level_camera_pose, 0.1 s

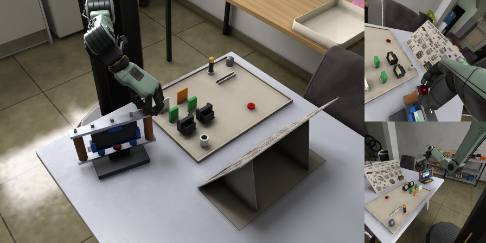R -109 824 876, 0 100 0, 91 0 -41, 30, tips 19 32 148, 31 81 150, 8 79 150, -13 48 79. Base. Camera 1778, 0 71 70, 100 -1 0
R473706469500600500591500459030t500500500i500500500m500500500r500500500 B500500500

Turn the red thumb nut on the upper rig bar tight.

R473706469500600500591500459023t500503500i500496500m500495500r500500499
